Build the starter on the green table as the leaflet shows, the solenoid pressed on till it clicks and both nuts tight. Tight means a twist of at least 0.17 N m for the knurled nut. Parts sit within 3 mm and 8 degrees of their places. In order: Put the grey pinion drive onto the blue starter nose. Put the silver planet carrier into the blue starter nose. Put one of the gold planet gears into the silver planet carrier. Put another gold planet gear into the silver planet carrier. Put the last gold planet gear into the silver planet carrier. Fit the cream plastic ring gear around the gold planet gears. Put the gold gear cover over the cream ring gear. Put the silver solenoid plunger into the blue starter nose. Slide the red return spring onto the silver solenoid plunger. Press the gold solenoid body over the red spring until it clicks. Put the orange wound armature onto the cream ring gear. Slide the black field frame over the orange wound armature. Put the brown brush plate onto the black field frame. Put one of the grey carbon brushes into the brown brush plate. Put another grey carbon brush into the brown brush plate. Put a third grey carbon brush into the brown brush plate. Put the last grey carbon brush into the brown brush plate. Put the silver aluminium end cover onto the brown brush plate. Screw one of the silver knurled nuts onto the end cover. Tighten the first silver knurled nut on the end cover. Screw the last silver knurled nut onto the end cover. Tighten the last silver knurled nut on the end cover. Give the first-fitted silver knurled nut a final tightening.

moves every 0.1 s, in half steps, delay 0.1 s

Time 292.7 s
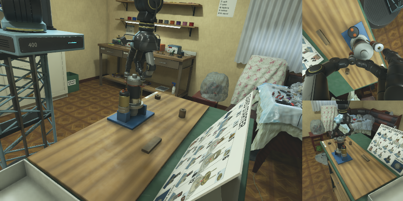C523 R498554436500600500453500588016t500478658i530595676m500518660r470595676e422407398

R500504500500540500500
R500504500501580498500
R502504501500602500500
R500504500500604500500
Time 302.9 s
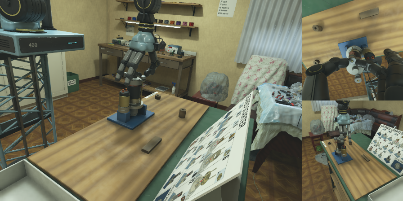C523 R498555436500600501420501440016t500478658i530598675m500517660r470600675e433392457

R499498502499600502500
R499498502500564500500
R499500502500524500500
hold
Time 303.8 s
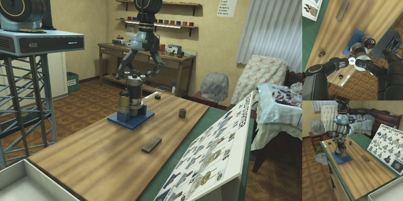C523 R498555436500600500400500503016t500478658i530594676m500517660r470600675e435393465

R500502500500456500500t500499500m500502500
R498502499500418500500t500498500i500502499m500503500r500502499
R499500497500398500500i500512494m500503500r500510494
R499500497500394500500i500512494r500510494
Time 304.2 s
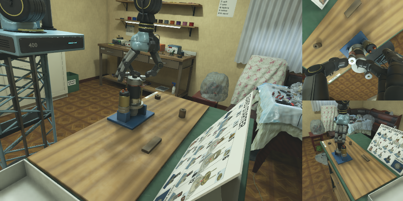C523 R498555436500600500406500465020t500476658i530595676m500519660r470600674e434393462

R501500498500394500500i500512494r500510493
R503500499500394500500i500514491r500512492e490496450
R503498499500394500500i500514490r500512491
R501498498500394500500i500512491r500510492
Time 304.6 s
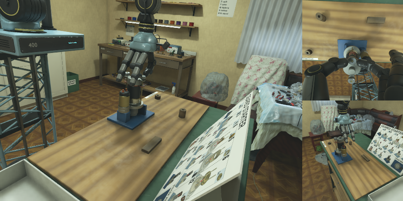C523 R498555436500600500466499406022t500476658i530614665m500521660r470618663e432392450

R500500500500394500500t500501500i500508494
R500500500500394500500i500505496r500505496
R501500498500394500500i500504497
R503500499502394501500r500505496
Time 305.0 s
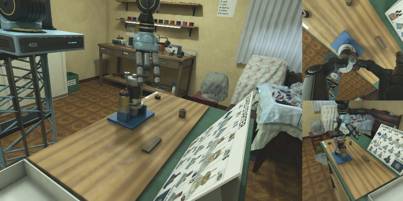C523 R498555436500600499532499405022t500476658i530622659m500521660r470619662e431392444

R502500501502394501500r500505496
R502500501500394500500r500503497e492508448
R499500502500394500500
R497500501500394500500r500502498
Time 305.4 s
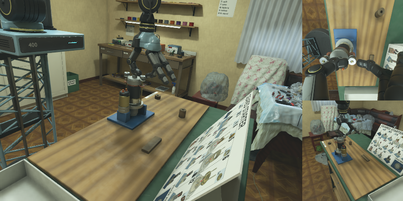C523 R499555436500600500589500454021t500477658i530625657m500521660r470623659e429393435

R500502500500394500500
R502500501500394500500r500504496
R500500500499394502500
R497500501499394502500e491518445
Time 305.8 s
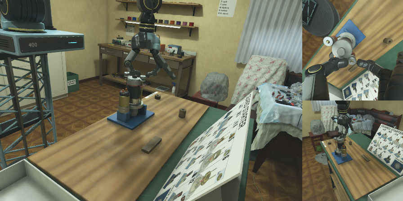C523 R499555436500600500596500528021t500477658i530625657m500521660r470622659e427395425

R499502502500394500500
R500502500502396501500
R498500499500396500500
R497500501500396500500
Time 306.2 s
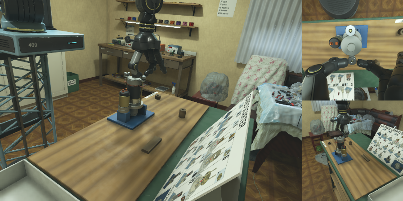C523 R499555436500600500550500587021t500477658i530625657m500521660r470622659e425399414

R497500501500398500500
R498500499499398502500e493530442
R498500499499398502500
R498500499500420500500
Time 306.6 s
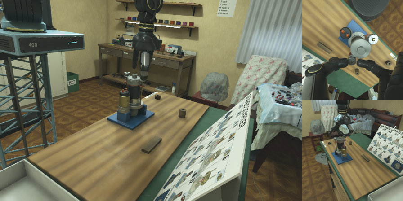C523 R498555437500600500478500598021t500477658i530625657m500521660r470622659e423404403

R500502500500460500500
hold
hold
hold
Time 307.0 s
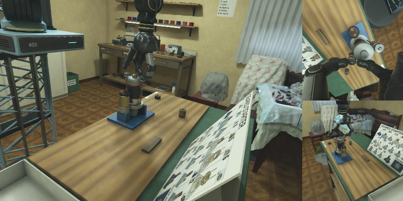C523 R498555437500600500452500588021t500477658i530625657m500521660r470622659e423407398

Rm500496500r500503497
Rm500495500
Rm500495500
Rt500501499m500499499r500503497
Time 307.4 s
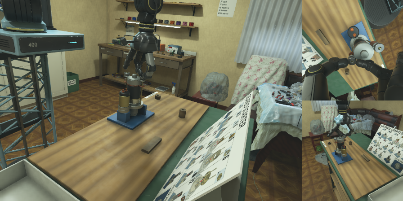C523 R498555437500600500453500588018t500477658i530625657m500518661r470621660e423407398

Rt500503499i500498502m500497498r500502498
R500500500t500504498i500493506m500496497r500499501
R500500500500522500500m500495498r500498502
R500500500500560500500i500493506r500497502
R502500501501590498500i500493505r500497502
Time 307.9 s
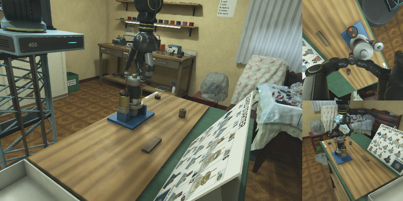C523 R498555436500600500463500593017t500477658i530619662m500518659r470619662e423407399

R502500501501602498500t500504498i500494505m500494498r500496503
R500500500500602500500t500505498i500495504r500492506e508476549
R501500498500604500500i500494504m500493497
R501500498500606500500t500505498i500497502r500492505
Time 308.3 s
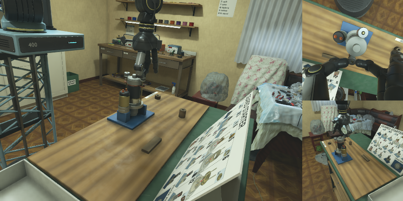C523 R499555437500600500533500595016t500478658i530613667m500517659r470612667e424401409

R501500498500606500500i500498501r500495503
R501500498500606500500i500496502r500495503
R501500498501606498500i500495503r500494503
R501500498501606498500i500494504
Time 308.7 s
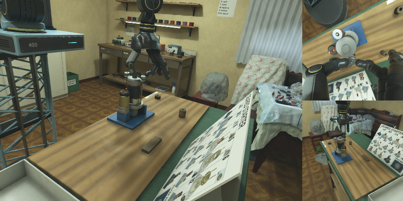C523 R499555436500600500589500545016t500478658i530607670m500518660r470605672e427397420

R501500498500606500500i500494503r500496502e506488544
R499500497500606500500i500496502r500495502
R499498497500606500500
R499500497500606500500i500497501r500496502
